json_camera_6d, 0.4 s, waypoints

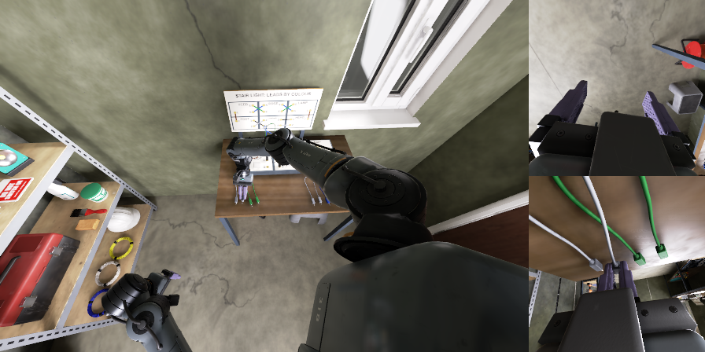R -113 107 925, -6 93 37, 100 8 -4, 12. L -332 396 598, 0 54 84, 36 -78 50, 94. Base. Head -69 57. Camera 1668, 0 -54 -84
{"right": {"position": [-0.113, 0.107, 0.925], "rotation": [0.069, -0.362, 0.930, 0.996, 0.078, -0.044], "gripper": 0.012}, "left": {"position": [-0.332, 0.396, 0.598], "rotation": [-0.932, -0.304, 0.196, 0.362, -0.784, 0.505], "gripper": 0.094}, "base": [0.000, 0.000, 0.000], "head": [-1.200, 0.999]}

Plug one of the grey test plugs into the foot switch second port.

{"right": {"position": [-0.099, 0.043, 0.850], "rotation": [-0.306, -0.584, 0.752, 0.939, -0.054, 0.340], "gripper": 0.000}, "left": {"position": [-0.332, 0.394, 0.599], "rotation": [-0.932, -0.305, 0.196, 0.362, -0.784, 0.504], "gripper": 0.094}, "base": [0.000, 0.000, 0.000], "head": [-1.199, 0.999]}
